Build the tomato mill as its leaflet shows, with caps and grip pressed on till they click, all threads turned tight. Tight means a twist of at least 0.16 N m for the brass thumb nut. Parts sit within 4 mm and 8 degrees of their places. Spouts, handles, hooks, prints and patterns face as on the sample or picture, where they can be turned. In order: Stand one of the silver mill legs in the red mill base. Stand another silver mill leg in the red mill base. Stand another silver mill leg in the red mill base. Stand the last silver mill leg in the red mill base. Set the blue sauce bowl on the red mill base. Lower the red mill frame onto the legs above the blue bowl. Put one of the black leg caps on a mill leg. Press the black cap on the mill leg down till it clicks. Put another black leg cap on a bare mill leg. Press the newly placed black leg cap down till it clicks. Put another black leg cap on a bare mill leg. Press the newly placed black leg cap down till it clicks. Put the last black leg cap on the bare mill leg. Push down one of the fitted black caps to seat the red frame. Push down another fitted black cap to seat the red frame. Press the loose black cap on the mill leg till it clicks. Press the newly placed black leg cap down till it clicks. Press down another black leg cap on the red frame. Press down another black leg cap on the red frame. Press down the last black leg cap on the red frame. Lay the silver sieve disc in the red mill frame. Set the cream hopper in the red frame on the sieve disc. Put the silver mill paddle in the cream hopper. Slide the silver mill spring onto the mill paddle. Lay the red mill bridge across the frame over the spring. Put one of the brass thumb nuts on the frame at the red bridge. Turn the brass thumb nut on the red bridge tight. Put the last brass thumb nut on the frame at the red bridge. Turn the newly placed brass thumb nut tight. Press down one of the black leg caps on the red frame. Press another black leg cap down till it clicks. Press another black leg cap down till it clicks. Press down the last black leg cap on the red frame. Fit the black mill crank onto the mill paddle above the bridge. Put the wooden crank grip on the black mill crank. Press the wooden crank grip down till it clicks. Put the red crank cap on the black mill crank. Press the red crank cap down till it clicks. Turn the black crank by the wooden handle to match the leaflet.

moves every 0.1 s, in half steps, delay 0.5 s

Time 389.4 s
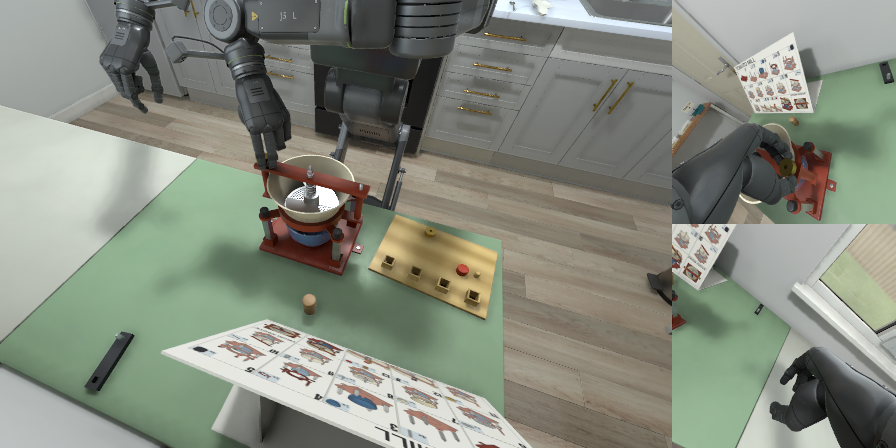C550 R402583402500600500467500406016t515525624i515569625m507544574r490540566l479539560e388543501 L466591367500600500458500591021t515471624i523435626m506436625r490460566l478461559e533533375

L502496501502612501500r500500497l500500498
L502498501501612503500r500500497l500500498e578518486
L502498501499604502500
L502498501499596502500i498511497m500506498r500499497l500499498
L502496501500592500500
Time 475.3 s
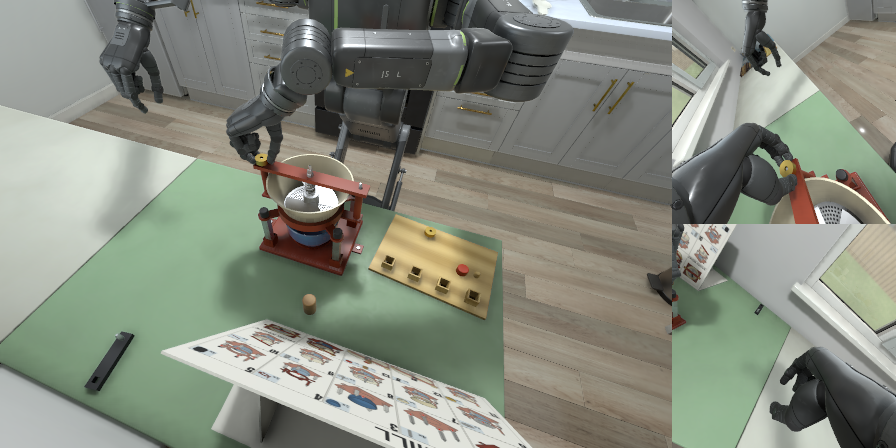C550 R402583402500600500467500406016t515525624i515569625m507544574r490540566l479539560e388543501 L466590367500600500597500475017t516470624i524438625m506438625r490460558l479460552e566541364

L500498500500540500500t499483495i499511497m500507497
L502498501500536500500t499480494i498513496m499508497e465500507
L502498501500522500500
Lt497482494i498512496m500506497
Lt496484495i498511496m501505498
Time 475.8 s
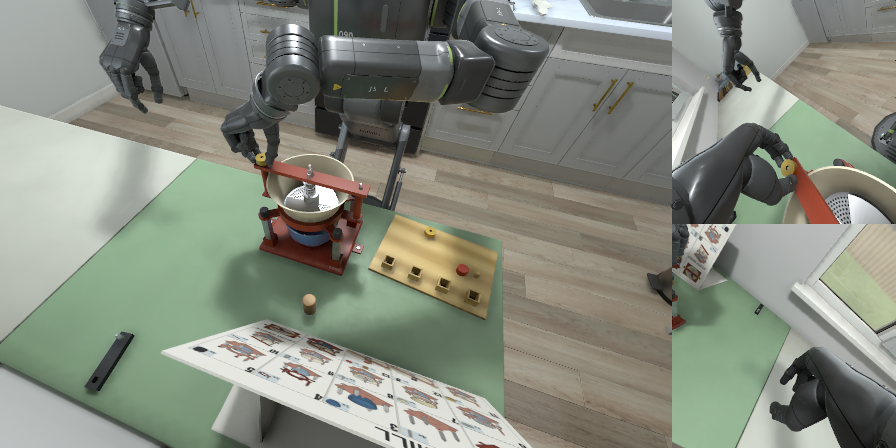C550 R402583402500600500467500406016t515525624i515569625m507544574r490540566l479539560e388543501 L466590366500600500585500447017t516470624i524436625m506439625r490458556l478459551e561546365

Lt495486495m501504498
Lt495488496i498509497m500504498
Lt498494498i499504499m500502499
Lt501500500i501500500m499500500
Lt500501500i500499500m500499500
Lt500501500i500498500m500498500
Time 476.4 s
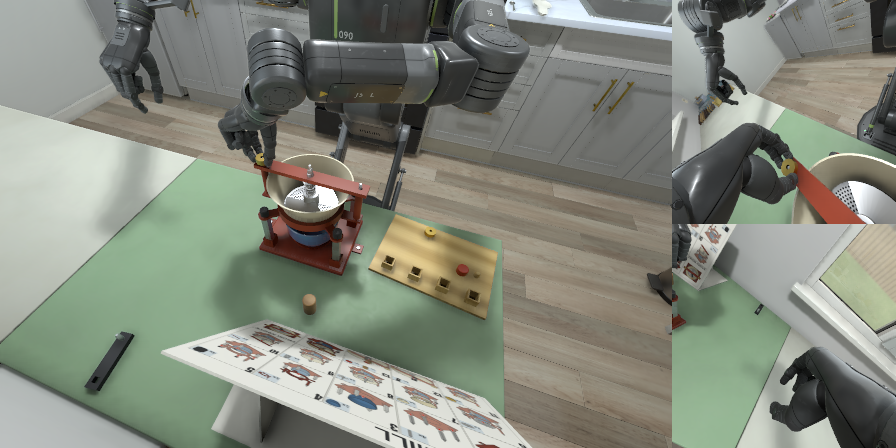C550 R402583402500600500467500406016t515525624i515569625m507544574r490540566l479539560e388543501 L465590366500600500573500431016t518469624i524436626m506440625r490458556l478458551e555547366

Lt499502500i500498500m500497500
Lt499503500i500496500m500496500
Lt498506500i500495500m501490500r500500503l501502503
Lt498505500m501492501r500501504l500501503
Lt498503500r500502507l501502505
Lr500501504l500501503
Lt499500500r500499504l500500502
Lt499500500r500500502l500500502
Lr500500502
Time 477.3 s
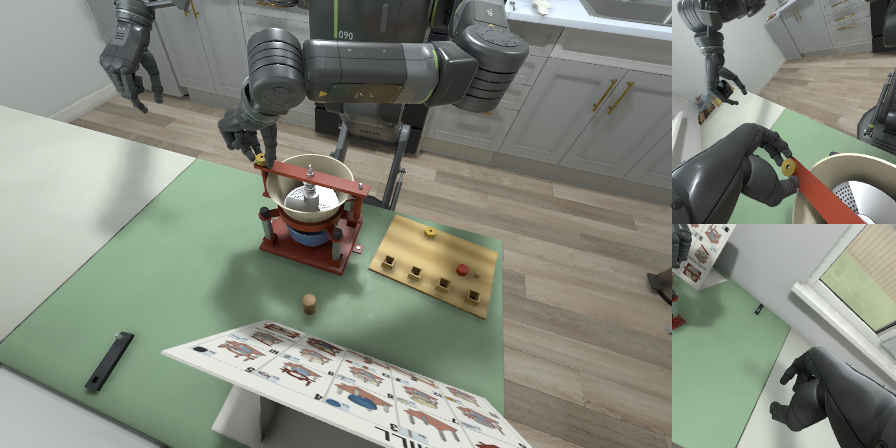C550 R402583402500600500467500406016t515525624i515569625m507544574r490540566l479539560e388543501 L465590366500600500573500431026t518474624i524431626m506435625r490458557l478458552e555547366

hold
Lr500500501l501500501
L502498501500488500500t500501500m500499500r500501501l501500501
L503498499500450500500
L503498499498414499500r500501501l500500501e563462489
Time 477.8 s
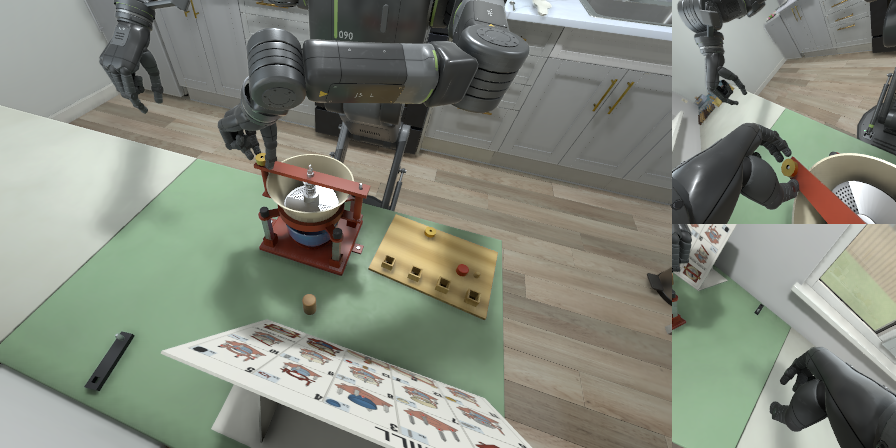C550 R402583402500600500467500406016t515525624i515569625m507544574r490540566l479539560e388543501 L465590366500600500573500431033t515477624i524429626m506429626r490459564l478460557e555547366

L504496500499402502500
L504496505499408502500e543430498
L502498504501414503500
L501498503502416501500
L502498501502416501500e494464506
L502498501500410500500e478510501
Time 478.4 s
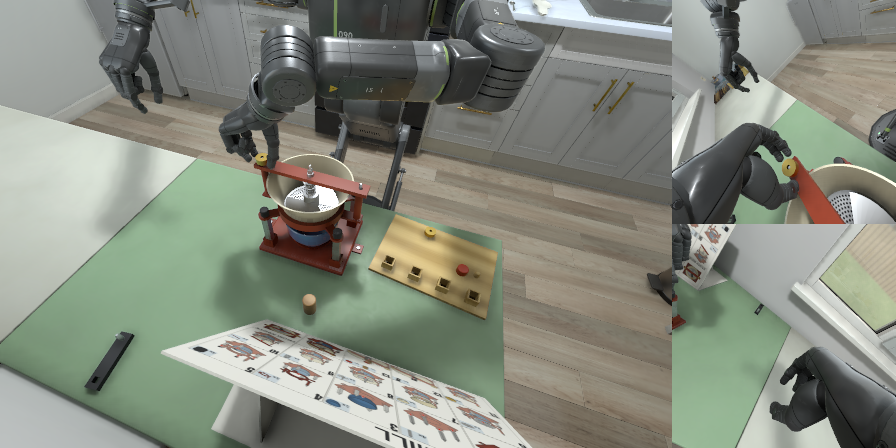C550 R402584402500600500467500406016t515525624i515569625m507544574r490540566l479539560e388543501 L465590366501600500589499454035t515478624i524429626m506428626r490460566l479460559e561544365

L502496501500396500500e460524501
L500498500499384502500
L500496500499380502500
L500498500500378500500e398492525
L502496501500376500500
